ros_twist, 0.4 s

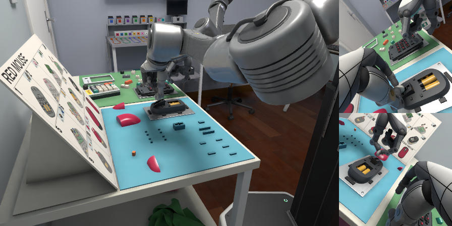R 475 -174 58, 11 13 -99, 85 50 16, 20, tips 16 26 122, 17 76 123, 7 47 80, -11 43 71. L 543 -23 67, -2 -9 -100, -42 90 -7, 0, tips 18 -41 122, 19 -60 124, 7 -47 72, -10 -45 64. Base. Camera 495 720 363, 1 -90 -44, -100 -1 0

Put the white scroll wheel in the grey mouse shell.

right_twist: {linear: {x: 0.000, y: 0.000, z: 0.000}, angular: {x: 0.00, y: 0.00, z: 0.00}}
right_gripper: {position: 0.020}
right_thumb: {thumb_x: 0.000, thumb_y: 0.000, thumb_z: 0.000}
right_index: {index_x: 0.000, index_y: 0.000, index_z: 0.000}
right_middle: {middle_x: 0.000, middle_y: 0.000, middle_z: 0.000}
right_ring: {ring_x: 0.000, ring_y: 0.000, ring_z: 0.000}
left_twist: {linear: {x: 0.004, y: -0.012, z: -0.005}, angular: {x: 0.00, y: 0.00, z: 0.00}}
left_gripper: {position: 0.000}
left_thumb: {thumb_x: 0.000, thumb_y: 0.000, thumb_z: 0.000}
left_index: {index_x: 0.000, index_y: 0.000, index_z: 0.000}
left_middle: {middle_x: 0.000, middle_y: 0.000, middle_z: 0.000}
left_ring: {ring_x: 0.000, ring_y: 0.000, ring_z: 0.000}
cmd_vel: {linear: {x: 0.000, y: 0.000}, angular: {z: 0.000}}
